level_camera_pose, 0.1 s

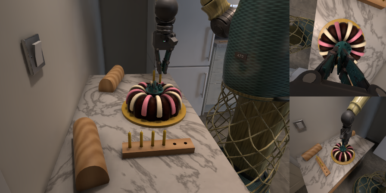R 77 262 767, -1 100 0, -99 -1 -12, 9. Base. Camera 462, 1 46 89, 100 -2 0
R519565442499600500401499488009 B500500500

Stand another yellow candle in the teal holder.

R519566442499600500401499488006
